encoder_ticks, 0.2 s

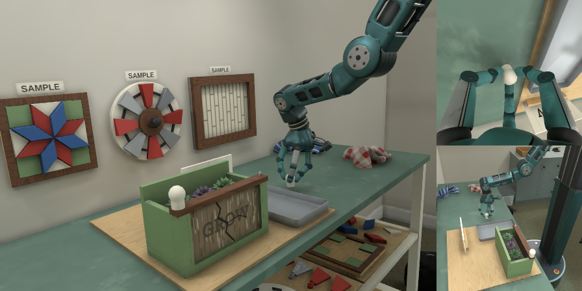R joints 10 26 51 -22 -86 -66, 497 -79 47, 14 24 -96, 49 83 28, 23, tips 0 -21 152, 17 10 152, -17 10 152. Torso joints 840. Base. Camera -13 751 361, 68 -70 -21, -72 -69 -7
2165,2342,2626,1796,1071,1292,23,0,-21,152,17,10,152,-17,10,152,840,0,0,2048

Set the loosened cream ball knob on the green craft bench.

2165,2358,2553,1794,1119,1339,8,0,-12,148,8,1,147,-8,3,148,840,0,0,2048
